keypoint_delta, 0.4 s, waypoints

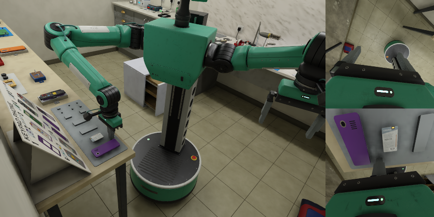R -174 645 662, -1 100 -1, -72 0 69, 0. L 367 331 421, 0 100 0, -90 0 43, 110. Base. Camera 1521, 5 58 81, 100 -9 0

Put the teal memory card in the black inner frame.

R504506506505499498499499505 L501500500499500500499500500 B500500500
